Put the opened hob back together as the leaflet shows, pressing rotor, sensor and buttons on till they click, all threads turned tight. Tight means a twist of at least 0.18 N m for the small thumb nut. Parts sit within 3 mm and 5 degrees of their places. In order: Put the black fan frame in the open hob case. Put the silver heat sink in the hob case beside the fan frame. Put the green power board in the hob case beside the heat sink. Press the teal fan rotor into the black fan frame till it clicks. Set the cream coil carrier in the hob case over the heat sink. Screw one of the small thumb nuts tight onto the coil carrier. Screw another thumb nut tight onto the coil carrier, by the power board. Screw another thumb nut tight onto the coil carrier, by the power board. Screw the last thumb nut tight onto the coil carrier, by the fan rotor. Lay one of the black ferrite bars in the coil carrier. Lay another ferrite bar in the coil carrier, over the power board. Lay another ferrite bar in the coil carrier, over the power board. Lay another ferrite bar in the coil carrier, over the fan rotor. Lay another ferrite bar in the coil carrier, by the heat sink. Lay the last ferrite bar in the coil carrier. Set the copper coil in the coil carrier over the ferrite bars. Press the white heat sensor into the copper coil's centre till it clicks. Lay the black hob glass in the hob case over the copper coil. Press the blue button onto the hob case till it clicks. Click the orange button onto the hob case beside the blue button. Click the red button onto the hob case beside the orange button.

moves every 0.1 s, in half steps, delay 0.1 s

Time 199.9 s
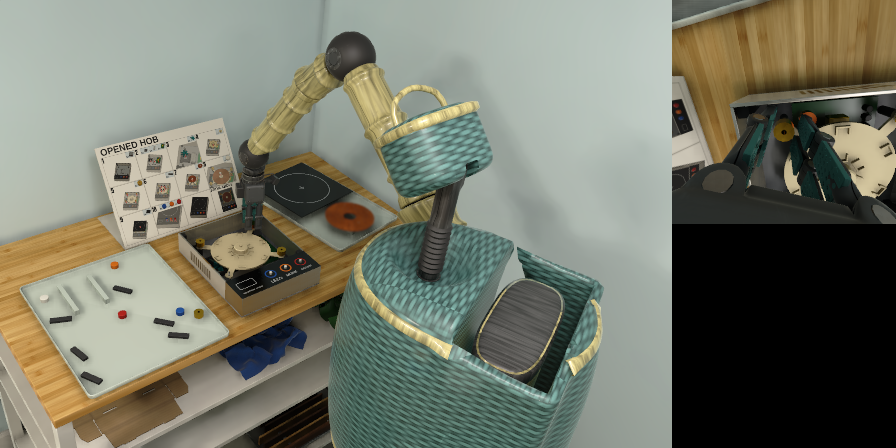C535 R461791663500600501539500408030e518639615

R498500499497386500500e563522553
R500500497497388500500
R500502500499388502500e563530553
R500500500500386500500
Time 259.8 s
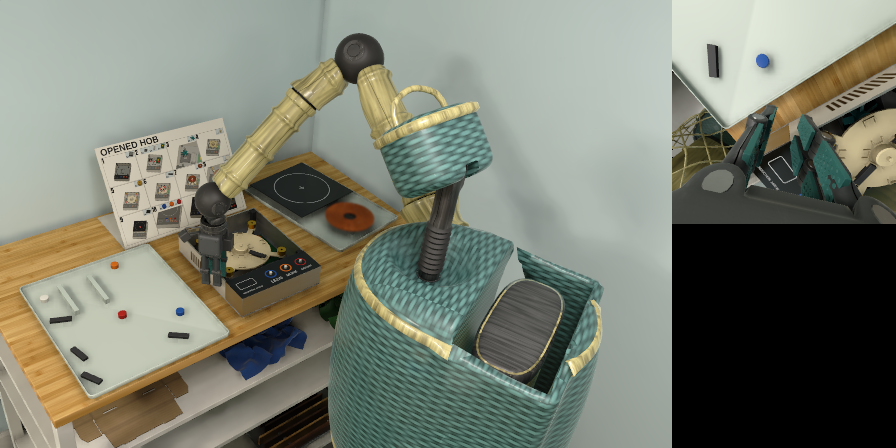C535 R442781583500600501515499599031e521642619

R442500396499486502500e425508447
R445510401499486502500e426514448
R453524416499488502500
R470544446499492502500
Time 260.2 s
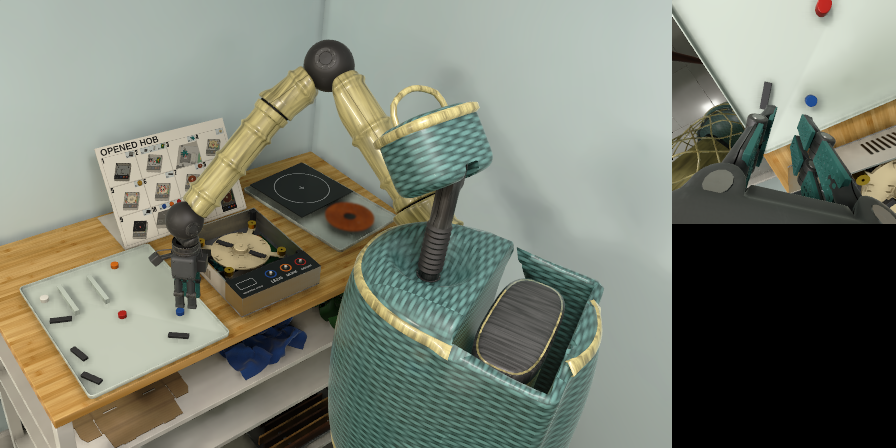C535 R429782561500600501504499600031e504644607

R485560477499496502500
R497554495e471532497
R500536500
R502514501
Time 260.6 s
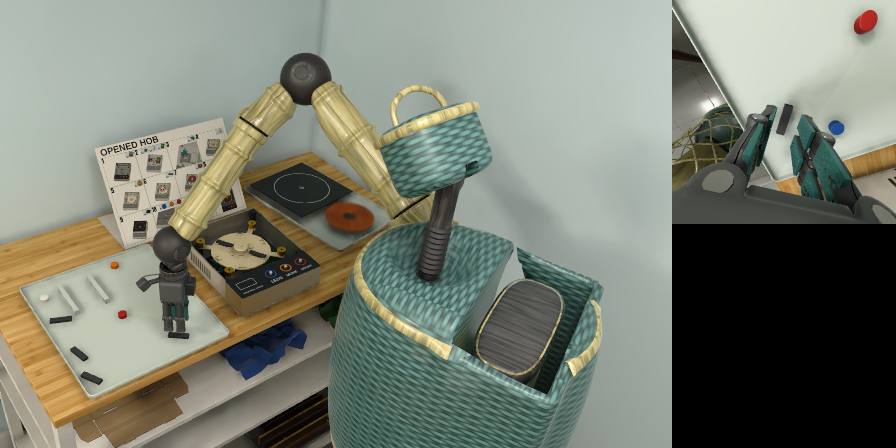C535 R425793553500600501500499600031e493650602

hold
R500498500500500500500
hold
hold
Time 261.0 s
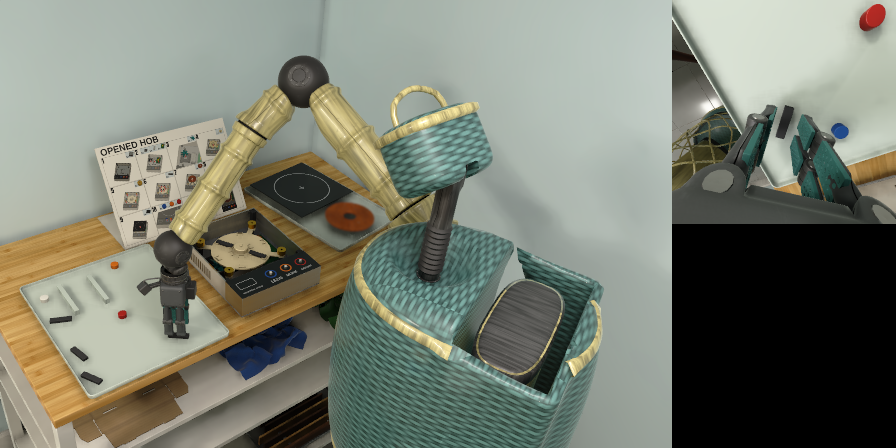C535 R425795553500600500500500600031e493651602

R500500500
R500502500
R500514500
R499526502
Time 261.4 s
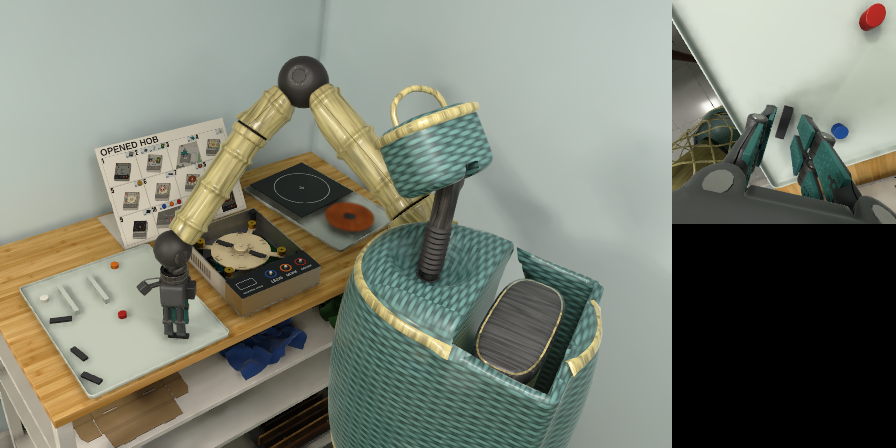C535 R425795553500600500500500600031e492651602

R499530502
R499526502
R500514500
R501504498
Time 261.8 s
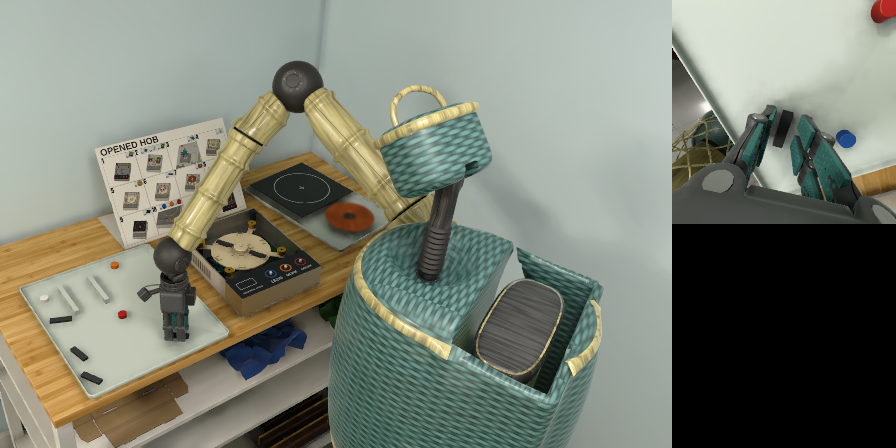C535 R425801553500600500500500600031e489654601

hold
R501500498498500499479
R500500500
hold
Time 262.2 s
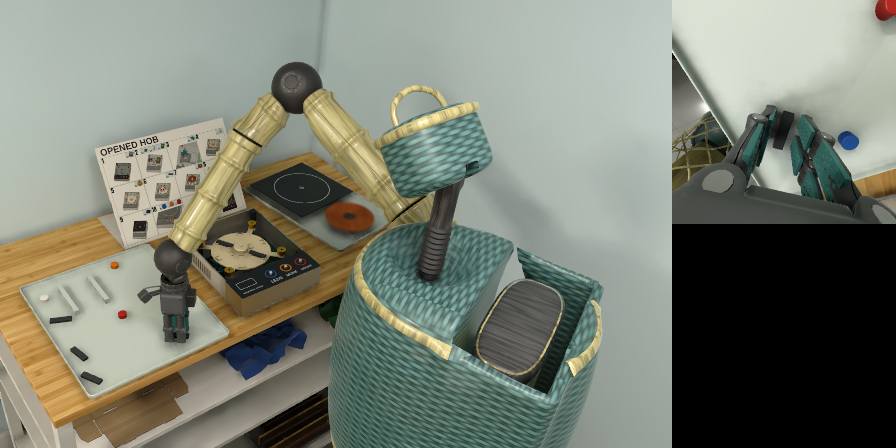C535 R425802553500600500500500600030e489655601

hold
hold
hold
R500478500500500500495e510492506
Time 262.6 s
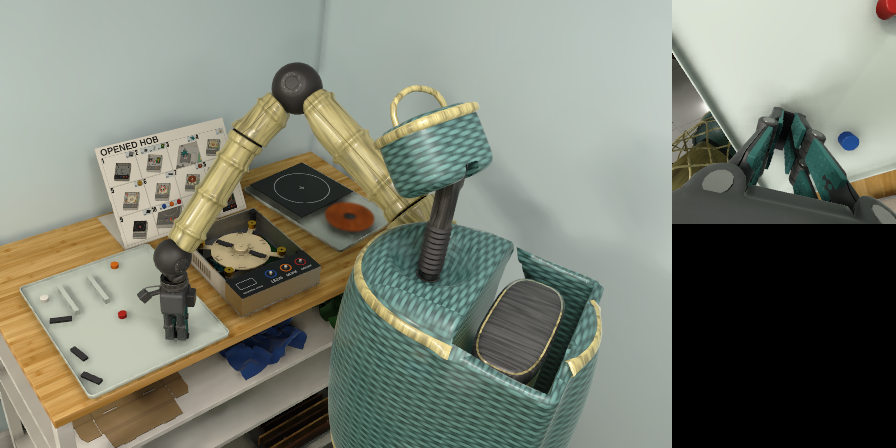C535 R425802553500600500500500600014e489655601

R502454501e525476511
R507428514500496500500e544462519
R515416531500492500500e562460535
R526428562500486500500e578472556
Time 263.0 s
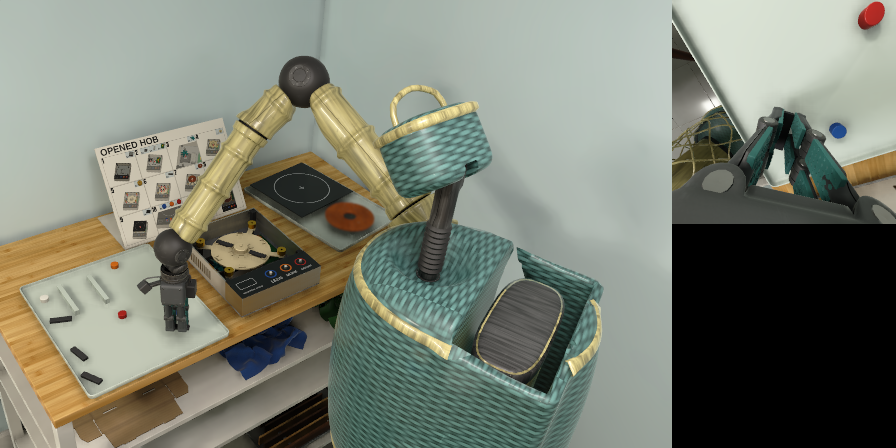C535 R426793555500600500499500600013e495650604

R542454590500480500500e588488572
R550478608500478500500e590506579
R552494612501476498500e589514575
R552502612501476498500e587518568
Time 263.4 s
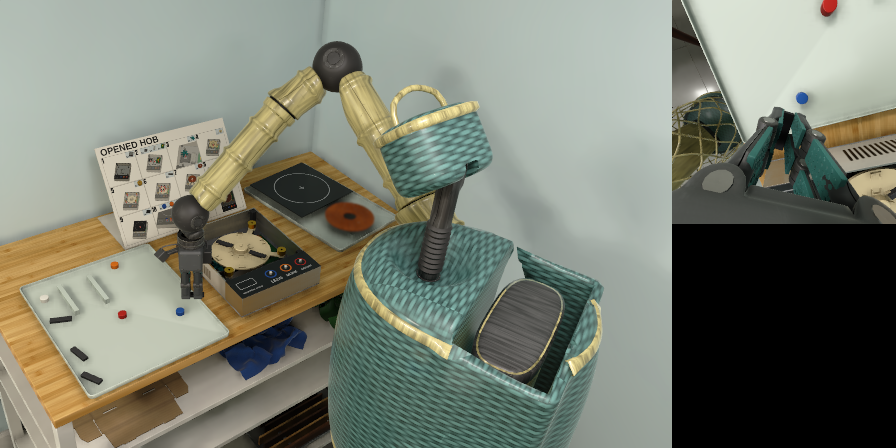C535 R434781573499600500485500599013e514646618

R552502612501476498500e588520564
R552500612501476498500e590522561
R552500612502476501500e593524555
R549502612502476501500e592526549
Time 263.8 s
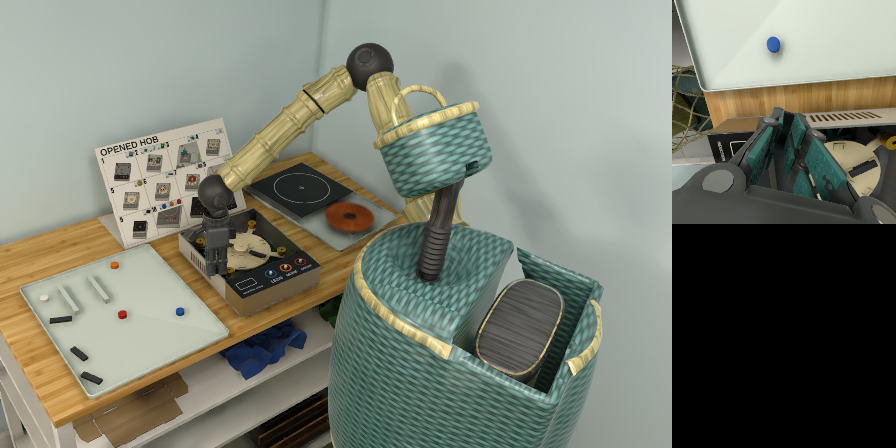C535 R445781598500600500467500594013e534651633

R550502611501474498500e588532545
R552502612501476498500e587532540
R549502609503476500500e584530534
R544504600503478500500e572530527
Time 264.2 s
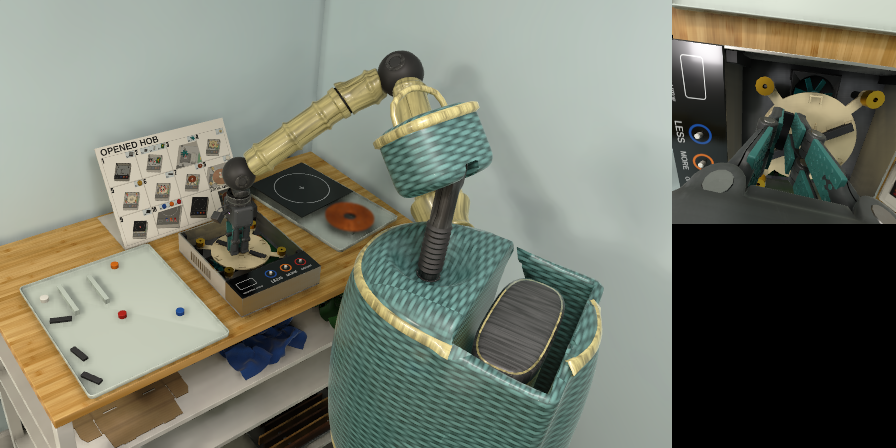C535 R456782623500600500450500587013e555658644

R538508582501482498500e556530521
R526514556501488498500e535522514
R512518529503494500500
R504520511
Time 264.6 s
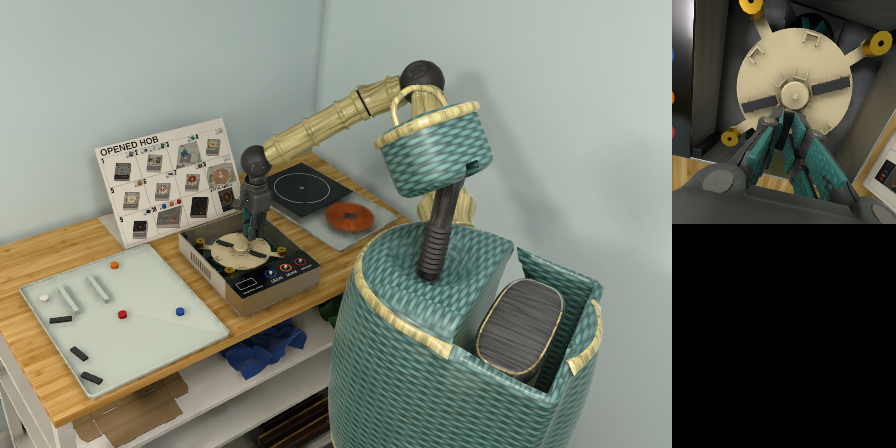C535 R465784641500600500439500579013e568665649

R500516500500498500500
R498508499
hold
hold
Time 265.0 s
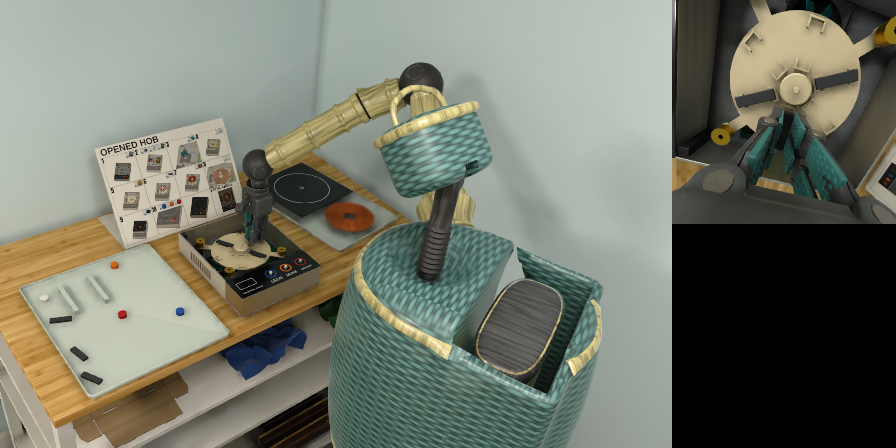C535 R466787642500600500437500578013e568666650

hold
R500498497
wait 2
R500504497494502508500
R498510496489502517500
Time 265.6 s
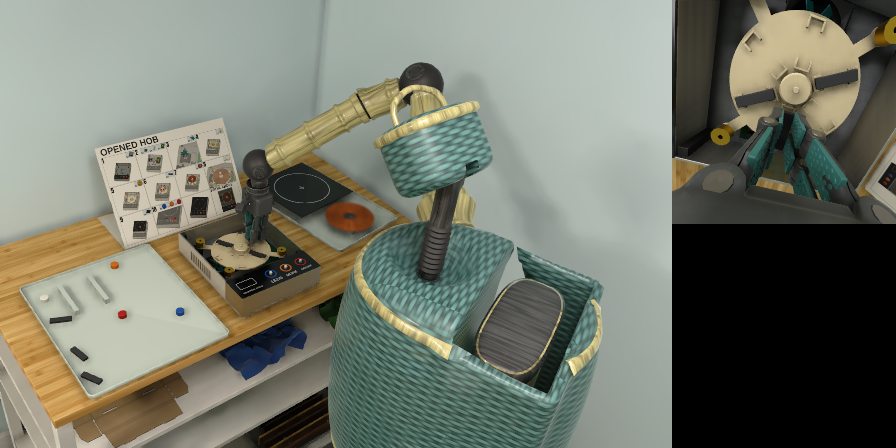C535 R466787642500600500437500578013e568666650

R501514498491500514500
R504514501496500505500
R503510500
R503502500503500497500
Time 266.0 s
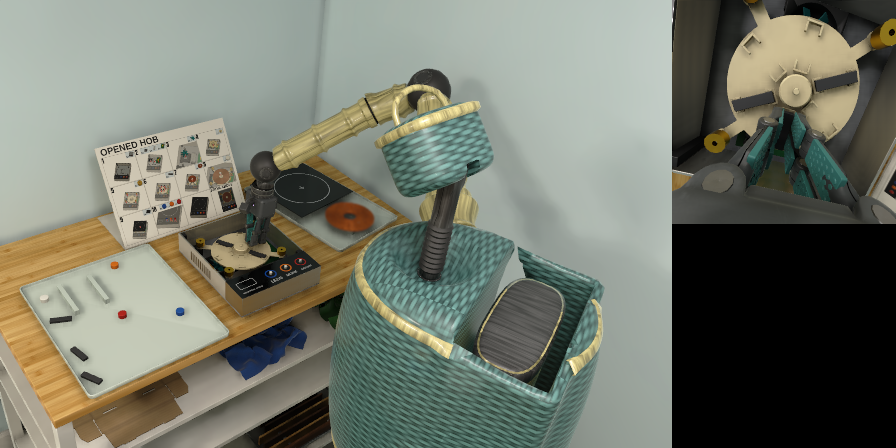C535 R466790642492599494438499578013e573671652

R503500500506500492500
R500502500508500491500
R498504499508500491500
R497502497506500492500
